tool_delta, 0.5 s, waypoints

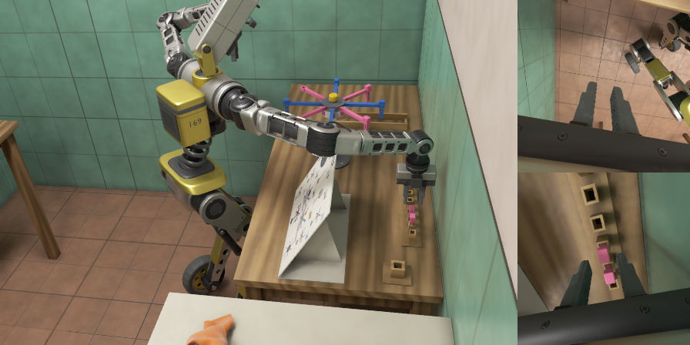R 397 1057 1300, 0 100 0, 98 0 -19, 34. L -163 849 2018, 0 100 0, -23 0 -97, 20. Base. Camera 1165, -5 58 82, 100 8 0

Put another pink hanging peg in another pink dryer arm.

R501500528500500499500 L500500500 B500500500
